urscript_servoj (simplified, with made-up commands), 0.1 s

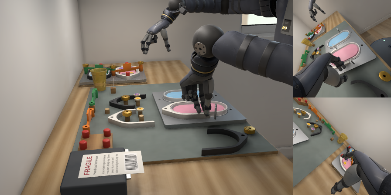R joints 74 81 -72 110 78 -57 17, 519 -370 146, 0 1 -100, 97 26 0, 96, tips 15 -11 123, 24 104 125, 7 104 125, -10 40 66, -21 39 59. L joints 54 50 -55 105 92 -79 -36, 460 170 67, -10 9 -99, -11 99 10, 18, tips 15 -30 124, 23 -64 125, 6 -63 125, -10 -40 66, -22 -39 60. Torso joints 641. Base. Camera 682 869 360, -8 -94 -33, -99 10 -3
right: servoj([1.2829, 1.4053, -1.2522, 1.9252, 1.3654, -0.9903, 0.2969])
right: rq_move(0)
right: set_thumb([0.015, -0.011, 0.123])
right: set_index([0.024, 0.104, 0.125])
right: set_middle([0.007, 0.104, 0.125])
right: set_ring([-0.010, 0.040, 0.066])
right: set_little([-0.021, 0.039, 0.059])
left: servoj([0.9427, 0.8685, -0.9619, 1.8337, 1.6095, -1.3701, -0.6230])
left: rq_move(206)
left: set_thumb([0.015, -0.030, 0.124])
left: set_index([0.023, -0.064, 0.125])
left: set_middle([0.006, -0.063, 0.125])
left: set_ring([-0.010, -0.040, 0.066])
left: set_little([-0.022, -0.039, 0.060])
set_torso([0.641])
set_base([0.000, 0.000, 0.0000])

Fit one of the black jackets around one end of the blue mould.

right: set_index([0.023, 0.104, 0.125])
right: set_middle([0.007, 0.105, 0.125])
right: set_ring([-0.010, 0.040, 0.065])
left: servoj([0.9128, 0.9071, -0.9351, 1.8226, 1.7361, -1.4480, -0.9591])
left: set_middle([0.006, -0.064, 0.125])
left: set_ring([-0.010, -0.040, 0.067])
left: set_little([-0.021, -0.039, 0.060])
set_base([0.000, 0.000, 0.0004])
